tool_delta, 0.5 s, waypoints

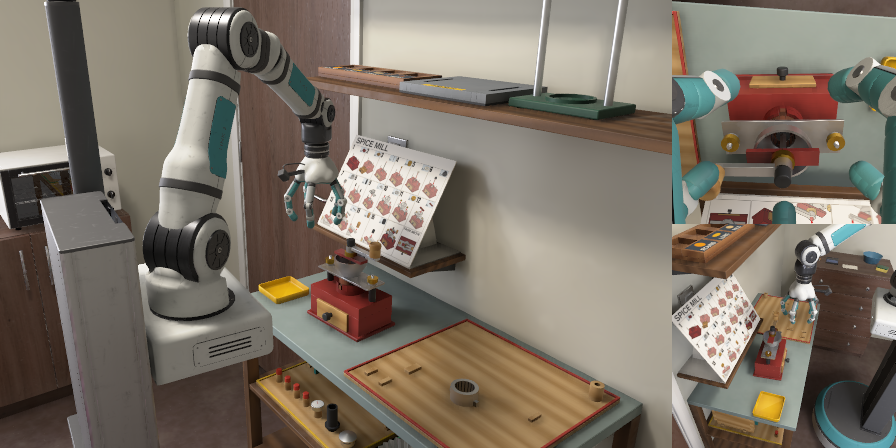R -46 489 1420, 0 100 0, 25 0 97, 95, tips 0 -56 147, 53 -17 147, 32 45 147, -32 45 147, -53 -17 147. Camera 818, 0 34 94, 100 0 0

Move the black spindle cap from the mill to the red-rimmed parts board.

R448569536500500528465t500519500i481506500m489484500r511484500l519506500
